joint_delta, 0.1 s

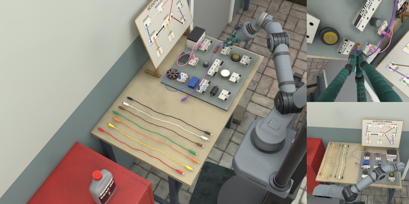R joints 97 -41 63 53 25 63 -82, 501 -539 84, 60 9 -79, 15 96 22, 8. Torso joints 772. Base. Camera 2 911 1653, 34 -46 -82, -85 -52 -6

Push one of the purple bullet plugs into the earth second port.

R481531520475492533494498 B500500500
